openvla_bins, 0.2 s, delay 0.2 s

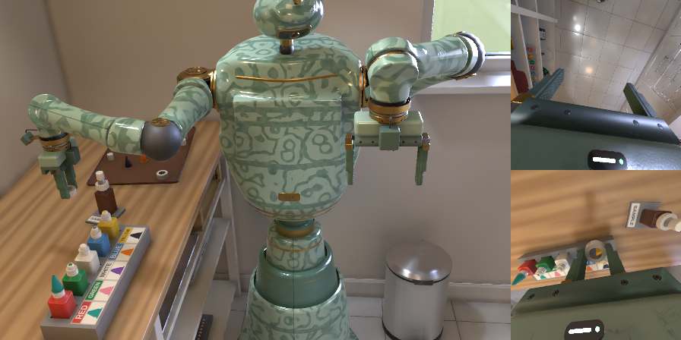R -466 48 1357, 7 87 49, 12 -49 86, 34. L 233 13 982, 6 87 49, 99 0 -14, 110. Base. Camera 1746, -6 -87 -49

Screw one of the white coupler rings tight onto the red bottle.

134 145 95 126 106 115 68 128 128 128 128 128 128 255 128 128 128
